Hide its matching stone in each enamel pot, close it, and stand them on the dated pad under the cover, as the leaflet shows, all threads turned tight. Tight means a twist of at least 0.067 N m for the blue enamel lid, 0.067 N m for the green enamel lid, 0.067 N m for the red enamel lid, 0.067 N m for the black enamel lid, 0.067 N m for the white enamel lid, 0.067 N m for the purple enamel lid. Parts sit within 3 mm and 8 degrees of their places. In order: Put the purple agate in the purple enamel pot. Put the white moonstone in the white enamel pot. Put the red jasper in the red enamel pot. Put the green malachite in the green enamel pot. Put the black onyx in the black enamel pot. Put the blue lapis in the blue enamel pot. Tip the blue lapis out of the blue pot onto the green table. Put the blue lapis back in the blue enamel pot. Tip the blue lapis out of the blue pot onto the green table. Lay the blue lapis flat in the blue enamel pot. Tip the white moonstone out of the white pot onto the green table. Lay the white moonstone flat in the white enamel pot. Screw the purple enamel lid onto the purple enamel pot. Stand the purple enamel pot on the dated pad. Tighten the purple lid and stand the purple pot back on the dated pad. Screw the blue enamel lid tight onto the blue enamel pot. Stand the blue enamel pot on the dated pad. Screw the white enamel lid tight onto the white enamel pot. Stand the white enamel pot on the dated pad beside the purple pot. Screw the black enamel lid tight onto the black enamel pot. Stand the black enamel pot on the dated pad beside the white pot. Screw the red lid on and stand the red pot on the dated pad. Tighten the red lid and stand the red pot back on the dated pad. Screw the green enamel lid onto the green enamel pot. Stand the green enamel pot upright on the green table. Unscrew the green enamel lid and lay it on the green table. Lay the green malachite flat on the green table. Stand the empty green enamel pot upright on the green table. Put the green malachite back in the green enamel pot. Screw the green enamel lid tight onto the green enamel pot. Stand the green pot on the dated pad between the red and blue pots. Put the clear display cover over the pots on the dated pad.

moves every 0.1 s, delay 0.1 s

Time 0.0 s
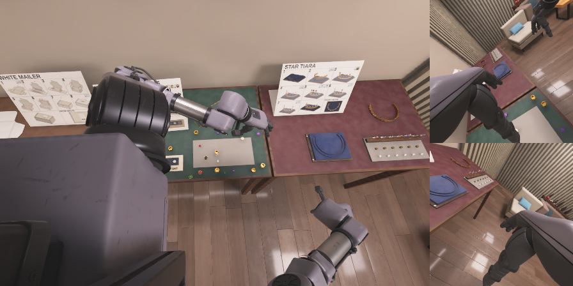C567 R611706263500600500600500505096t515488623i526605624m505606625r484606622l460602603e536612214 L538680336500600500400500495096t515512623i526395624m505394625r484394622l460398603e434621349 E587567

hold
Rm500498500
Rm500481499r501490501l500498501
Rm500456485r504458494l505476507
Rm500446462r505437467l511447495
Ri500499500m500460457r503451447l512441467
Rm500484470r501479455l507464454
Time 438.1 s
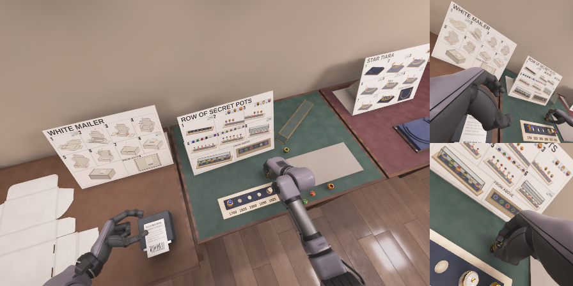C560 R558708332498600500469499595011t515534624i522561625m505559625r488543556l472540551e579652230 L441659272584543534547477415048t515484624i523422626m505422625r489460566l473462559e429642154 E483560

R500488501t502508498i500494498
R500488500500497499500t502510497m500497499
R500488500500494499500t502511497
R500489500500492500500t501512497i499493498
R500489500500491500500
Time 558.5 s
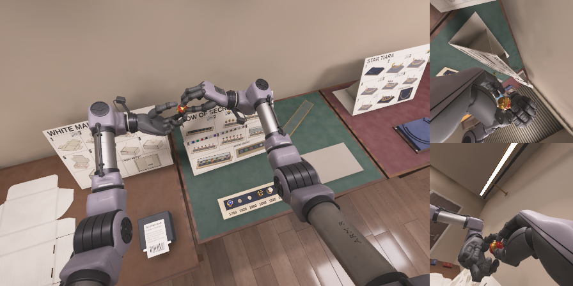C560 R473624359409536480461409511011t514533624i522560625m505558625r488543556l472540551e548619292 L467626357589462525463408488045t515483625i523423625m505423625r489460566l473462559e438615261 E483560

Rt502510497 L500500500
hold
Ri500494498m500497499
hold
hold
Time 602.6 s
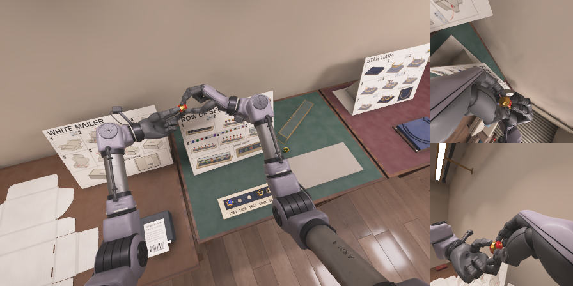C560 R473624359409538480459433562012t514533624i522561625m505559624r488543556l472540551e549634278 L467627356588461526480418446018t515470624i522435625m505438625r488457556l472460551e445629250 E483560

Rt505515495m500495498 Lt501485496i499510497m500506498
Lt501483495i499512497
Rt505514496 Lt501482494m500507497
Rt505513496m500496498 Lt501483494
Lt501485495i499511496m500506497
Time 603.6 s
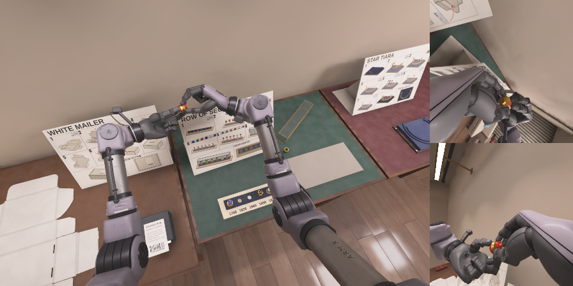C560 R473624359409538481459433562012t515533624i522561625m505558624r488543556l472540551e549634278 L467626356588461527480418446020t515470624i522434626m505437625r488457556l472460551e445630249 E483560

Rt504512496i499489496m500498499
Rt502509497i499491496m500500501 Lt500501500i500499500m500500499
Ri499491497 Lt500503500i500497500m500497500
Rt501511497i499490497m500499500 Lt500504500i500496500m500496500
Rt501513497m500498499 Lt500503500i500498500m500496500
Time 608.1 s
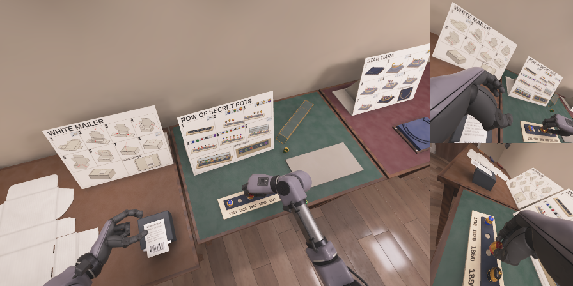C560 R535703307493600502402493521012t514533625i522561626m505559625r488543556l472540551e581651226 L441659272583543535548478415048t515484624i523422625m505421625r489460566l473463559e429642153 E483560

hold
Rt502507498i500493498
hold
hold
Rt501506498m500501500r500500501
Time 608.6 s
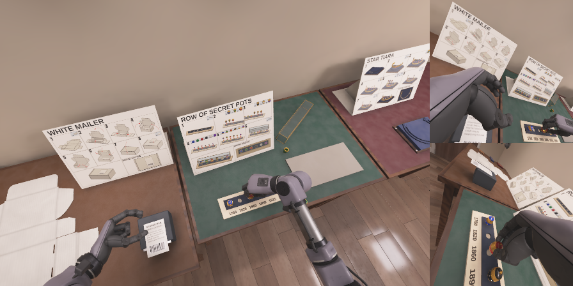C560 R535703307493600502402493521012t515532625i522561626m505559625r488543556l472540551e580651226 L441659272583543535547477415048t515484624i523422625m505421625r489460566l473463559e429642153 E483560

Ri500494498l500500501
Rr500499501
Rt502508498i499493498m500498500
Rt502512497i499492497m500496499
R499503501500500498500i499491497r500501499l500500499
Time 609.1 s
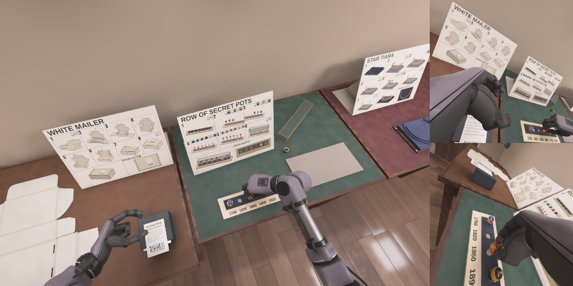C560 R535703307493600502402493521013t515532624i522561626m505559625r488542557l472540552e580651226 L441659272583543535547477415048t515484624i523422625m505421625r489460566l473463559e429642153 E483560

R499506501500500497500t502513497i499490497
R499507501499500498500t502512497i499491497
R500506501499500498500
R500505501t502509497i499492497m500498499
R499504500t501508498i499493498m500499500
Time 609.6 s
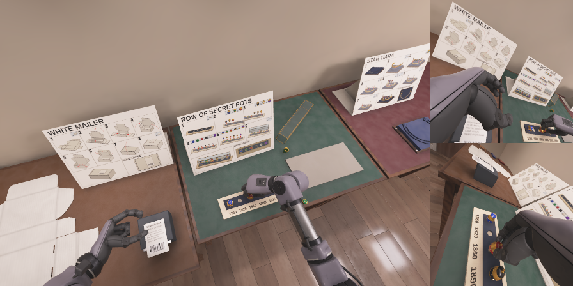C560 R535705308497600501402497521012t515533625i522561626m505558625r488543556l472540551e577652227 L441659272583543535547477415048t515484624i523422625m505421625r489460566l473463559e429642154 E483560

R500503500t501507498
R501503500
R500503500m500499499r500499501l500500501
R500503500t501507498i500494498
R500502500l500499501
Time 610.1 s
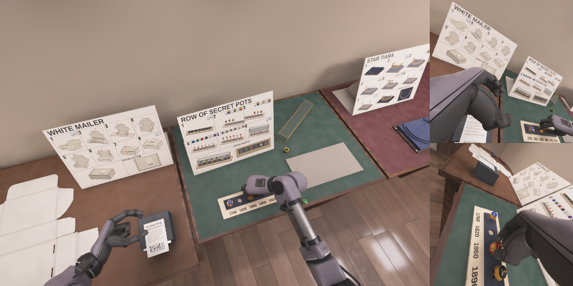C560 R535707308497600501402497521013t515532625i522561626m505559625r488543556l472540551e577652227 L441659272583543535547477415048t515484624i523422625m505421625r489460566l473463559e429642153 E483560

R500501500r500500501
Rt501510498i499492498m500498500
Rt502511497m500497499r500500499l500501499
Rt502513497i499491497
Rt502512497
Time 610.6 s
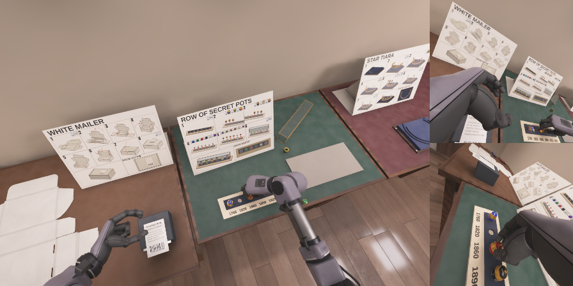C560 R535707308497600501402497521012t515532625i522561626m505558625r488542557l472540552e576652227 L441659272583543535547477415048t515484624i523422625m505421625r489460566l473463559e429642153 E483560

Rt501510497i499492497m500498499r500501499
Rt501508498i499493498m500499500
Rt501507498i500494498
Rr500500501
R500501500t501505499i500495499m500499500
Rt500502500i500498500m500500499r500499500
Rt500499500i500501500m500501500r500500499
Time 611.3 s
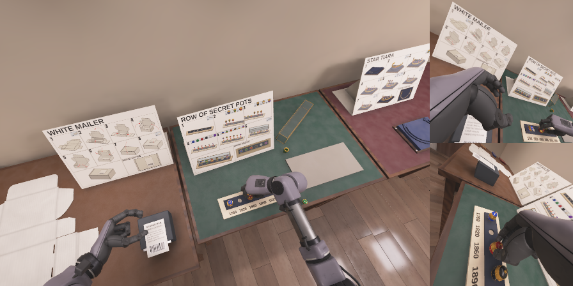C560 R535707308497600501402497521014t515531625i522561626m505559625r488543556l472540551e576652227 L441659272583543535547477415048t515484624i523422625m505421625r489460566l473463559e429642153 E483560

hold
Ri500501500
Rt500499500i500501500m500501500
Rt500497500i500503500m500504500
Rt500494500i501506500m500508500r500499503l500499502
Rt500496499r500497506l500499504
Rr500498507l500499504
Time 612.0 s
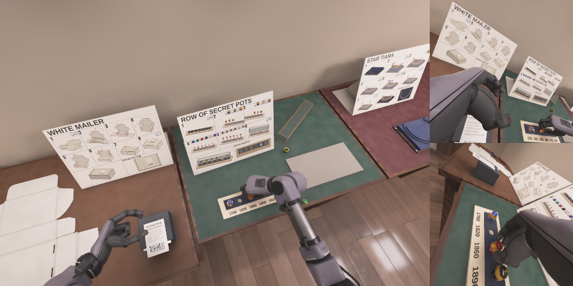C560 R535708308497600501402497521024t514526625i522567626m505565625r488542557l472540552e576652227 L441659272583543535547477415048t515484624i523422625m505421625r489460566l473463559e429642153 E483560

Ri500500499r500499506l500499504
Rr500500504l500499504
Rr500500503l500499503
Rl500499502
hold
hold
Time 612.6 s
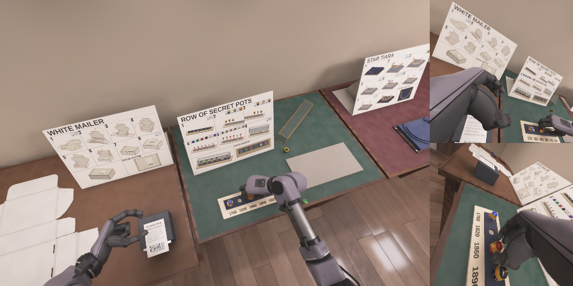C560 R535708308497600501402497521027t514526624i522568625m505568625r489541566l473538559e576652227 L441659272583543535547477415048t515484624i523422625m505421625r489460566l473463559e429642153 E483560

R500490500
R503480500500501500500
R518475499500509500500
R534478497499519500500
R547486495499529500500
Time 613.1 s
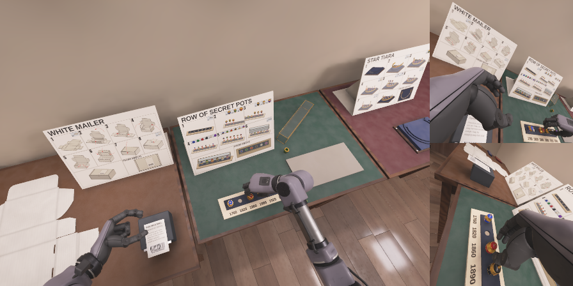C560 R542699307497600501406497533027t514526624i522568625m505568625r489541566l473538559e586650223 L441659272583543535547477415048t515484624i523422625m505421625r489460566l473463559e429642153 E483560

R551496495499536500500
R549502496499538500500
R548504496499539500500
R546504496500539499500
R546504496500539499500
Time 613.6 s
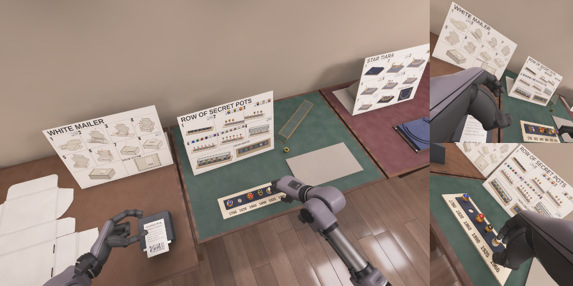C560 R564698305498600500440499580027t514526624i522568625m505568625r489541566l473538559e605640212 L441659272583543535547477415048t515484624i523422625m505421625r489460566l473463559e429642153 E483560

R547505496500540499500
R549506497500539498500
R550508496500537498500
R547512496500533498500
R534518497500524498500
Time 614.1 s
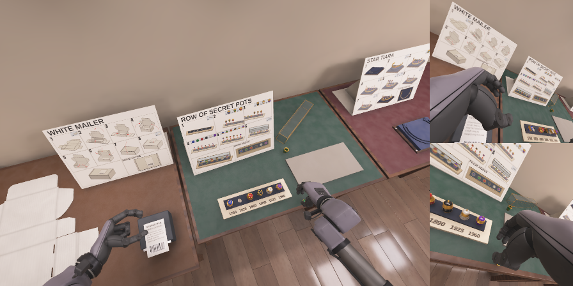C560 R589701304499600500502500600027t514526624i522568625m505568625r489541566l473538559e613633204 L441659272583543535547477415048t515484624i523422625m505421625r489460566l473463559e429642153 E483560

R516521499500514499500
R505516500500507499500
hold
hold
hold
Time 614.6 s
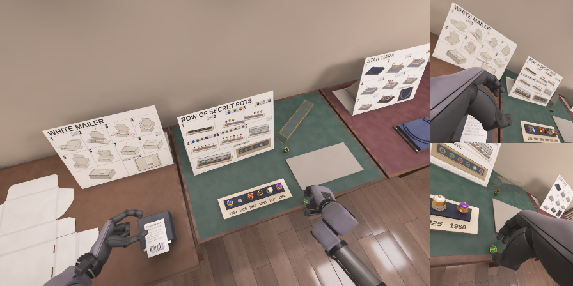C560 R595708303500600500521500598027t514526624i522568625m505568625r489541566l473538559e610635204 L441659272583543535547477415048t515484624i523422625m505421625r489460566l473463559e429642154 E483560

hold
hold
hold
R500505499
R499509499
R499512499
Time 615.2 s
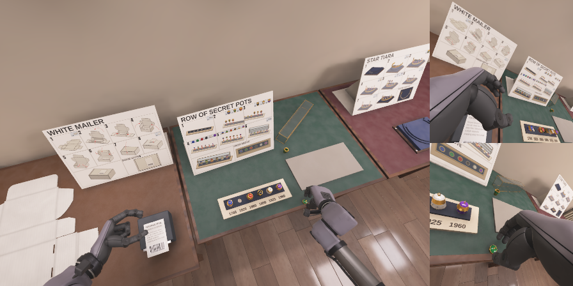C560 R596709303500600500521500598027t514526624i522568625m505568625r489541566l473538559e609635203 L441659272583543535547477415048t515484624i523422625m505421625r489460566l473463559e429642153 E483560

R500511500
R501510500500500501500
R500508500
R500505500
R500503500
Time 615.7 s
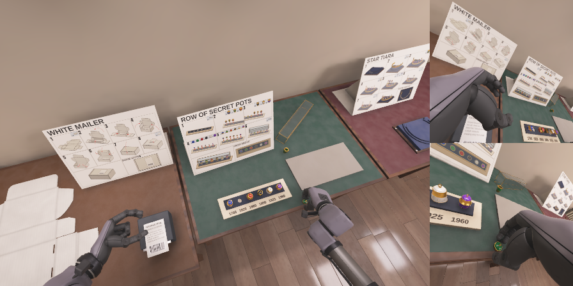C560 R595714303499600500521500598027t514526624i522568625m505568625r489541566l473538559e606638204 L441659272583543535548477415048t515484624i523422625m505421625r489460566l473463559e429642154 E483560

hold
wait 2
Rt501502500i500498500m500497500
Rt501505500i500496500m500495500
Rt500509500m500495500
Rt500503500i500496500m500495500
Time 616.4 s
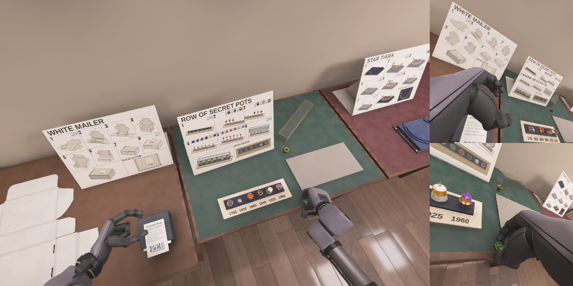C560 R595714303500600500521500598020t515529624i522565625m505564625r489541566l473538559e605638204 L441659272583543535547477415048t515484624i523422625m505421625r489460566l473463559e429642153 E483560

Rt500502500i500496500m500496500
Rt500502500i500496500
Rt500501500i500501500m500499500
Rt501506499i500500499m500498499r500500499l500500499
Rt501510497i500497499m500496498r500500497l500500497
